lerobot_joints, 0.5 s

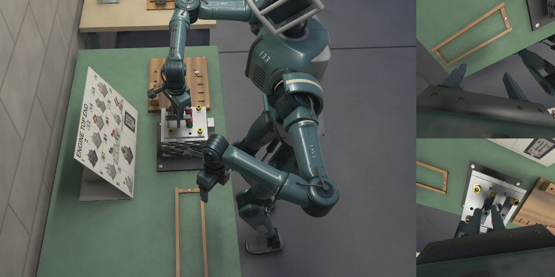R joints 95 3 -93 88 95 -87 53, 406 74 199, 0 0 -100, 53 -85 0, 23. L joints 121 97 -113 128 -88 98 -9, 300 396 212, 0 -1 -100, -66 -75 1, 82. Torso joints 438. Base. Camera 367 1119 1382, -4 -62 -79, -100 6 1
{"right_j1.pos": 95.2, "right_j2.pos": 2.7, "right_j3.pos": -93.4, "right_j4.pos": 88.0, "right_j5.pos": 95.2, "right_j6.pos": -86.9, "right_j7.pos": 52.9, "right_grip.pos": 21, "left_j1.pos": 121.1, "left_j2.pos": 96.8, "left_j3.pos": -113.4, "left_j4.pos": 128.2, "left_j5.pos": -87.7, "left_j6.pos": 97.8, "left_j7.pos": -8.8, "left_grip.pos": 74, "t1.pos": 438.5, "forward.pos": 0.0, "left.pos": 0.0, "turn_left.pos": 0.0}

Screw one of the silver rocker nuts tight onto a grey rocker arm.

{"right_j1.pos": 93.1, "right_j2.pos": 2.7, "right_j3.pos": -91.3, "right_j4.pos": 88.0, "right_j5.pos": 93.2, "right_j6.pos": -89.0, "right_j7.pos": -13.4, "right_grip.pos": 21, "left_j1.pos": 120.9, "left_j2.pos": 96.8, "left_j3.pos": -113.6, "left_j4.pos": 128.3, "left_j5.pos": -88.0, "left_j6.pos": 97.5, "left_j7.pos": -8.8, "left_grip.pos": 74, "t1.pos": 440.0, "forward.pos": 0.0, "left.pos": 0.0, "turn_left.pos": 0.0}
